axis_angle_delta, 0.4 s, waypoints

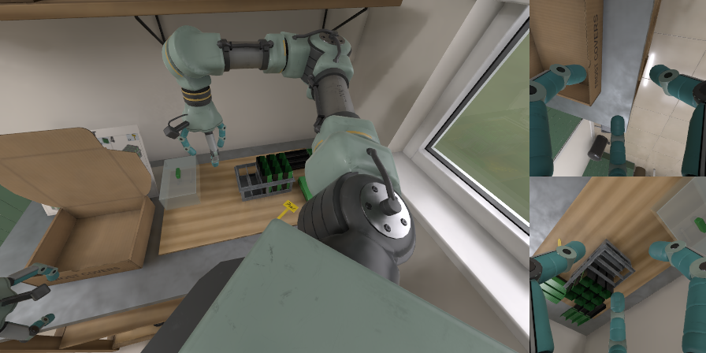R 425 -331 327, 3 3 -100, 88 -47 1, 75, tips 0 -46 147, 39 22 147, -39 23 147. L 506 126 216, 29 -15 -95, -94 13 -31, 75, tips 0 46 147, 39 -23 147, -39 -23 147. Base. Head -57 48. Camera 69 -68 686, 36 -56 -74, -84 -55 0

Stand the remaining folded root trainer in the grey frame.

right position: -6.2 -14.6 -7.9; rotation: 0.39 0.69 -0.61 11.2; gripper: 7.5; thumb: 0.0 0.0 0.0; index: 0.0 0.0 0.0; middle: 0.0 0.0 0.0
left position: 0.0 0.0 0.0; gripper: 7.5; thumb: 0.0 0.0 0.0; index: 0.0 0.0 0.0; middle: 0.0 0.0 0.0
base: 0.0 0.0 0.0
head: 0.1 0.0
